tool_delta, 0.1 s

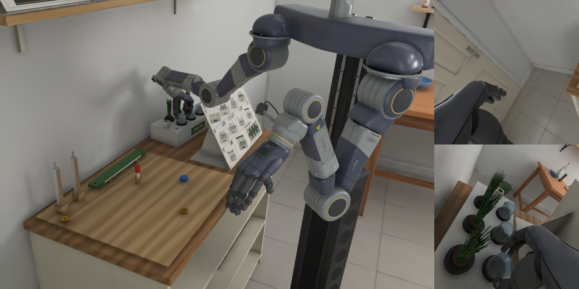R -127 715 1722, -1 100 0, 71 0 71, 41, tips 15 18 125, 24 75 126, 6 73 126, -10 42 58, -22 42 53. L 103 510 764, 0 100 0, 81 0 59, 96, tips 15 12 123, 21 -106 124, 4 -106 125, -13 -107 122, -28 -104 102. Base. Camera 835, 2 45 89, 100 -5 0

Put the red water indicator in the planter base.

R500500484500500500510t500496500i500505500m500506500r500500503l500498502 L500500500 B500500500
